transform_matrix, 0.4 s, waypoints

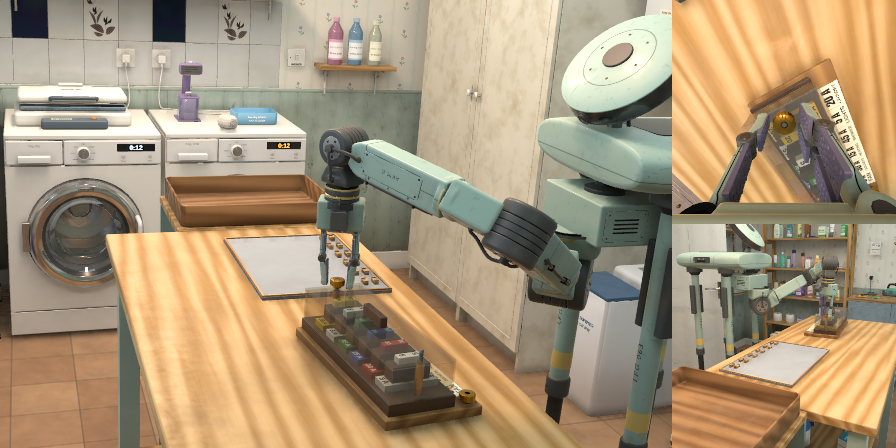R 662 -63 127, -1 0 -100, -92 39 1, 35. Base. Camera 1184 1472 708, -30 -91 -28, -95 30 6
matrix: -0.392 -0.920 -0.012 0.662 -0.920 0.392 0.002 -0.063 0.003 0.011 -1.000 0.127; gripper: 0.035
base: 0.000 0.000 0.000

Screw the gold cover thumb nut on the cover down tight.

matrix: 0.486 -0.874 -0.010 0.662 -0.874 -0.486 0.004 -0.062 -0.008 0.007 -1.000 0.127
